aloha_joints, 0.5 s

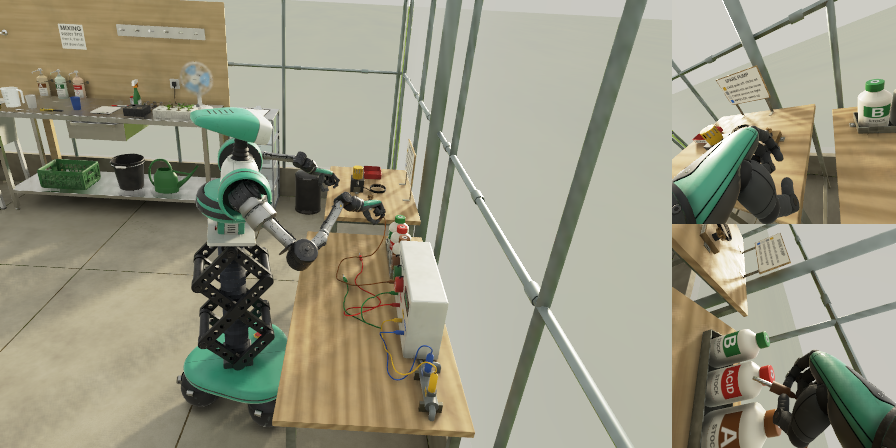R joints 48 35 -47 110 11 -62 11, 608 -110 219, 59 -27 -76, 71 61 34, 0, tips 18 36 105, 18 59 107, 6 45 63, -10 43 56, -22 41 51. L joints -7 76 6 133 40 -56 72, 473 285 204, 28 -25 -93, -93 -30 -20, 14, tips 18 -26 106, 17 -67 108, 7 -43 74, -10 -40 66, -22 -39 59. Torso joints 290. Base. Camera -21 -1800 1111, 22 86 -45, 97 -22 5
[-0.124, 1.327, 0.102, 2.313, 0.697, -0.969, 1.257, 0.14, 0.018, -0.026, 0.106, 0.017, -0.067, 0.108, 0.007, -0.043, 0.074, -0.010, -0.040, 0.066, -0.022, -0.039, 0.059, 0.834, 0.614, -0.826, 1.913, 0.185, -1.080, 0.186, 0.00, 0.018, 0.036, 0.105, 0.018, 0.059, 0.107, 0.006, 0.045, 0.063, -0.010, 0.043, 0.056, -0.022, 0.041, 0.051, 0.290, 0.000, 0.000, 0.000]

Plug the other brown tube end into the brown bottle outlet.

[-0.124, 1.327, 0.102, 2.313, 0.697, -0.969, 1.257, 0.14, 0.018, -0.027, 0.106, 0.018, -0.067, 0.108, 0.007, -0.043, 0.074, -0.010, -0.040, 0.066, -0.021, -0.039, 0.059, 1.077, 0.827, -1.029, 1.694, 0.524, -0.562, -0.517, 0.00, 0.022, 0.064, 0.083, 0.025, 0.031, 0.084, 0.006, 0.045, 0.063, -0.010, 0.043, 0.056, -0.021, 0.041, 0.052, 0.290, 0.000, 0.000, 0.000]
